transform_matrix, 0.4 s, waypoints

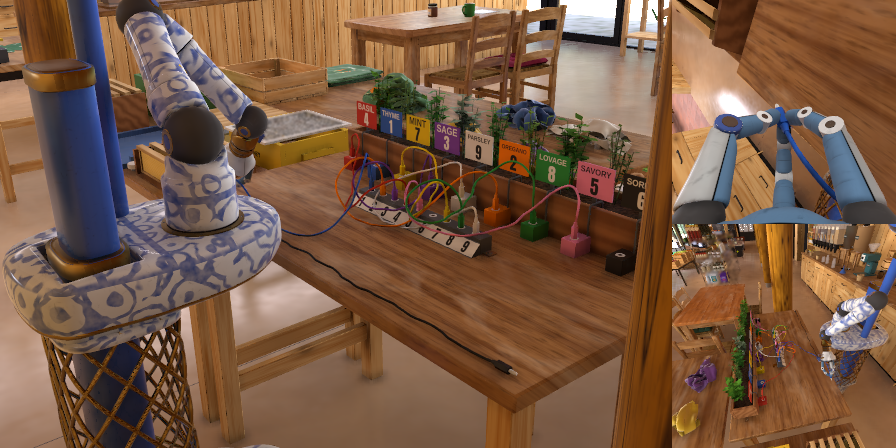R 296 374 893, 2 66 -75, -3 -75 -66, 6, tips 0 -13 144, 9 5 145, -9 5 145. Base. Camera -481 -1269 1505, 52 77 -38, 82 -57 -4
matrix: 0.999 -0.029 0.015 0.296 -0.032 -0.752 0.658 0.374 -0.008 -0.659 -0.753 0.893; gripper: 0.006; thumb: 0.000 -0.013 0.144; index: 0.009 0.005 0.145; middle: -0.009 0.005 0.145
base: 0.000 0.000 0.000

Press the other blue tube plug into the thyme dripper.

matrix: 0.999 -0.028 0.017 0.296 -0.032 -0.762 0.647 0.374 -0.006 -0.647 -0.763 0.897; gripper: 0.037; thumb: 0.000 0.017 0.122; index: -0.029 -0.016 0.106; middle: 0.029 -0.016 0.106
